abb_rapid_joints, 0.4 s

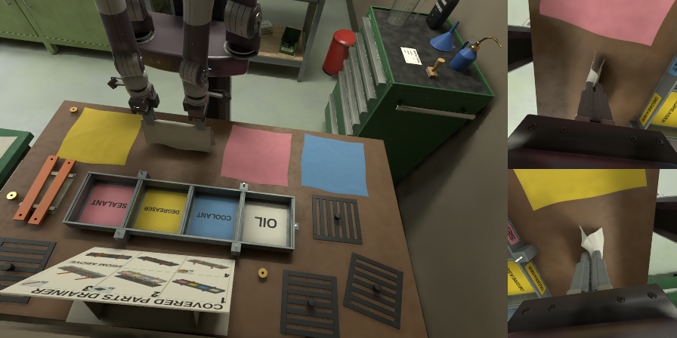R joints -20 11 40 112 0 16 -70, 334 -91 122, 1 0 -100, -100 0 -1, 7. L joints -21 9 43 110 0 18 -68, 331 85 121, 0 0 -100, 100 1 0, 3. Torso joints 802. Base. Camera 916 264 812, -53 2 -85, -9 99 8
T_ROB_R: MoveAbsJ [-19.8,11.2,39.5,112.5,0.1,16.2,-70.4], vmax, fine, tool0;
T_ROB_R: g_MoveTo 6.6;
T_ROB_L: MoveAbsJ [-21.2,9.3,42.8,110.0,-0.3,17.7,-68.0], vmax, fine, tool0;
T_ROB_L: g_MoveTo 2.5;
Set_torso [801.6];
Set_base [0.0,0.0,0.0];

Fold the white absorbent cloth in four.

T_ROB_R: MoveAbsJ [-19.8,10.6,39.1,112.7,0.0,17.1,-70.3], vmax, fine, tool0;
T_ROB_R: g_MoveTo 7.5;
T_ROB_L: MoveAbsJ [-21.2,8.8,42.3,110.2,-0.4,18.6,-67.9], vmax, fine, tool0;
T_ROB_L: g_MoveTo 0.9;
Set_base [0.2,0.1,0.0];
